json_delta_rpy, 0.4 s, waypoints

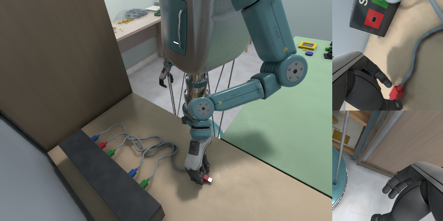R 52 -281 615, -29 0 -96, 96 0 -29, 43, tips 15 18 124, 21 76 125, 4 76 125. L 288 468 801, -22 37 -90, -86 -50 0, 16, tips 15 -25 124, 15 -69 126, 6 -43 74. Base. Camera 452 642 1339, -25 -66 -70, -89 44 -10

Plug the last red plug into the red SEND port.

{"right": {"position": {"x": -0.4, "y": 0.5, "z": -0.4}, "rotation": {"roll": 0.0, "pitch": -0.1, "yaw": 0.0}, "thumb": {"thumb_x": 0.1, "thumb_y": -0.3, "thumb_z": 0.0}, "index": {"index_x": 0.0, "index_y": 0.2, "index_z": 0.3}, "middle": {"middle_x": 0.0, "middle_y": -0.2, "middle_z": -0.1}}, "left": {"position": {"x": 0.0, "y": 0.0, "z": -6.0}, "grip": 0.13, "thumb": {"thumb_x": 0.0, "thumb_y": -3.0, "thumb_z": 0.0}, "index": {"index_x": 0.0, "index_y": 4.0, "index_z": 0.0}, "middle": {"middle_x": -0.1, "middle_y": 0.0, "middle_z": 0.1}}, "base": {"forward": -0.1, "left": -0.1, "turn_left": 0.0}}
